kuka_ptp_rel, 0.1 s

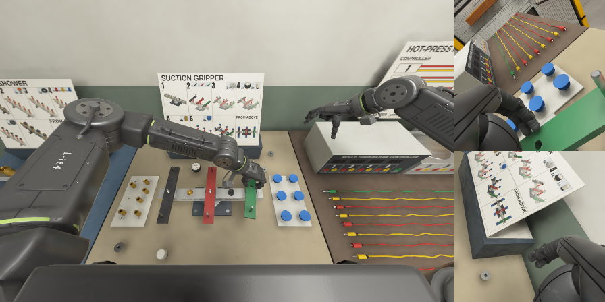R joints 76 76 -71 103 97 -60 -15, 513 -324 282, 0 0 -100, 77 64 0, 81, tips 13 -11 103, 20 89 104, 5 90 105, -9 34 56, -18 33 50. L joints 88 18 -112 109 79 -33 4, 364 -93 140, -3 0 -100, 1 100 0, 22, tips 9 -21 103, 20 -54 105, 6 -57 105, -8 -36 47, -18 -35 43. Torso joints 806. Base. Head 0 52. Camera 129 -2 649, 61 0 -79, 0 -100 0

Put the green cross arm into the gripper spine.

L: PTP_REL {A1 -0.19, A2 0.15, A3 0.06, A4 0.73, A5 -2.68, A6 0.05, A7 3.00}
L: GRIP(6.9)
